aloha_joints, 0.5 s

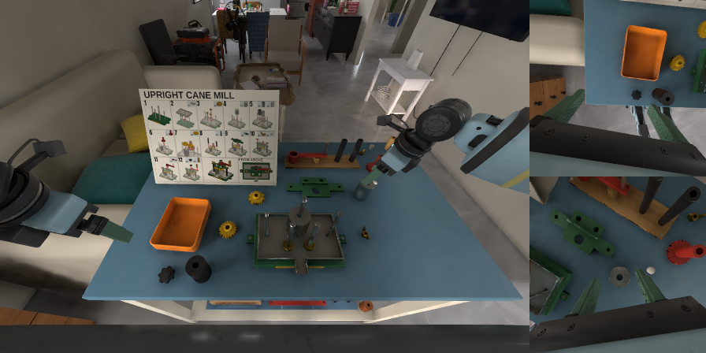R joints 103 58 -79 97 86 -76 -7, 556 -312 105, 18 20 -96, 70 -71 -1, 61. L joints 117 80 -79 143 93 -92 53, 342 311 185, 16 -2 -99, -18 -98 -1, 110. Torso joints 423. Base. Head 0 48. Camera 184 0 509, 67 0 -74, 0 -100 0
[2.048, 1.395, -1.386, 2.491, 1.619, -1.607, 0.919, 1.00, 1.795, 1.011, -1.372, 1.688, 1.504, -1.333, -0.120, 0.55, 0.423, 0.000, 0.000, 0.000, 0.000, 0.838]

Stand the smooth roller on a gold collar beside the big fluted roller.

[2.048, 1.395, -1.386, 2.491, 1.619, -1.607, 0.919, 1.00, 1.740, 1.008, -1.383, 1.679, 1.469, -1.279, -0.119, 0.55, 0.423, 0.000, 0.000, 0.000, 0.000, 0.837]
